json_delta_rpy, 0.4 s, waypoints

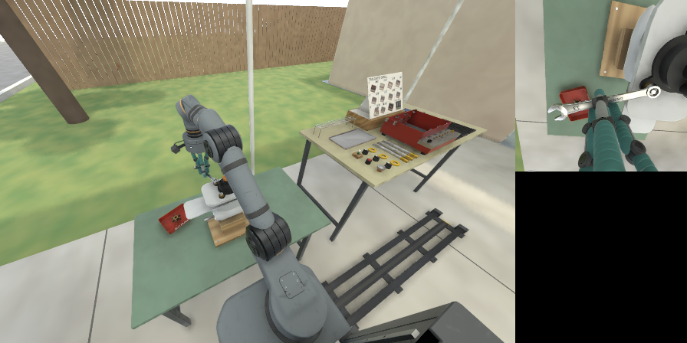R 654 87 328, 0 4 -100, -63 -78 -3, 21. Base. Camera 13 135 863, 66 -34 -67, -45 -89 0

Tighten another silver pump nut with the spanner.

{"arm": {"position": {"x": 7.2, "y": -46.2, "z": -0.9}, "rotation": {"roll": -1.9, "pitch": 0.0, "yaw": -18.3}, "grip": 0.00}, "base": {"forward": 0.0, "left": -0.1, "turn_left": 0.0}}
